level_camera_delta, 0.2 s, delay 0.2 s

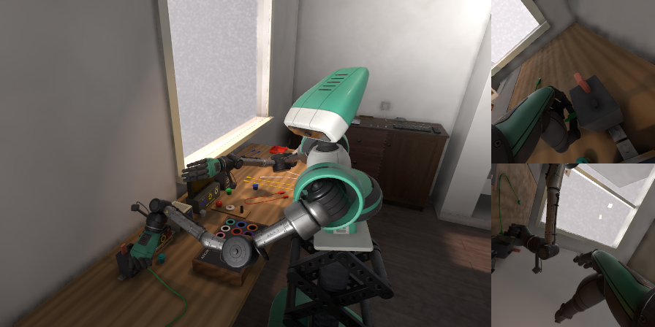R -224 468 916, -97 13 -18, 13 -35 -93, 96, tips 15 -12 123, 21 106 124, 4 106 125, -13 107 122, -28 104 102. L -359 710 700, -6 100 4, 38 -1 92, 2, tips 16 -35 106, 19 -58 108, 6 -45 63, -10 -43 56, -22 -42 51. Base. Camera 746, 0 41 91, 100 0 0

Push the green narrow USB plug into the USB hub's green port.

R499501501500500500500t500500500i500500500m500500500r500500500l500500500 L495500505500500500499t505477485i505522483m500500499r500500499l500500500 B500500500
